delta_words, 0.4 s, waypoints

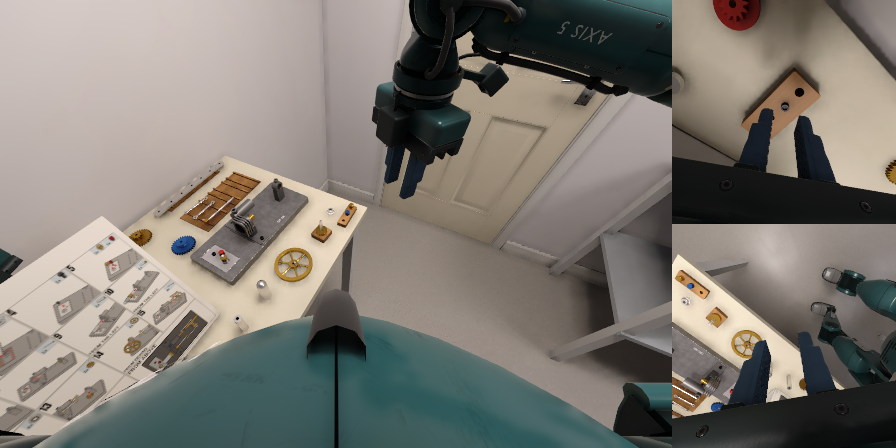R 94 248 289, -1 100 -1, 47 -1 -88, 28. L -645 516 219, 7 100 -1, 1 1 100, 22. Base. Head 0 50. Camera 592, 0 77 64, 100 0 0

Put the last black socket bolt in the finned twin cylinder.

R right 0 tipaway 0 L right 3 down 45 away 1 tipaway 0 B500500500
